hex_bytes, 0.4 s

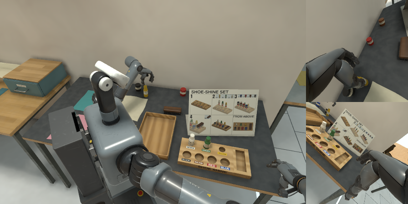R 509 818 408, 1 98 17, 7 -17 98, 96, tips 17 -13 122, 29 106 123, 6 107 125, -18 107 121. L -69 815 1160, 0 100 0, -78 0 -63, 52, tips 17 -13 124, 27 -81 125, 6 -81 125, -13 -40 67. Base. Camera 994, -2 66 75, 100 3 0

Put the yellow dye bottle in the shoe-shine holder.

8008008008008008000008008008008008008008008008008008008005B47738E08138097C775B800800800800800800800800800800800800800800800
